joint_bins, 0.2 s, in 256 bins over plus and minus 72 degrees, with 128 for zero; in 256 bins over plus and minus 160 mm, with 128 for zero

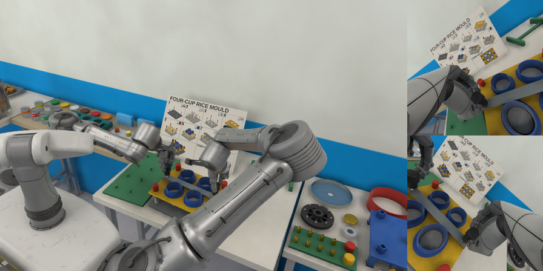R joints 117 56 -115 109 -106 43 -105, 606 -112 152, 0 0 -100, 98 21 0, 26, tips 15 28 134, 26 70 135, 7 69 135, -11 47 60. L joints 74 51 -69 129 50 -99 101, 604 114 151, 0 0 -100, -98 -21 0, 26, tips 15 -28 134, 26 -70 135, 7 -70 135, -11 -46 60. Torso joints 664. Base. Camera -171 -496 893, 74 42 -52, 51 -86 3

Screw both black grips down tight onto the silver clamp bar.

127 127 128 128 126 128 130 26 128 128 128 128 128 128 128 128 128 128 128 128 127 128 127 128 126 128 128 26 128 128 128 128 128 128 128 128 128 128 128 128 128 128 128 128
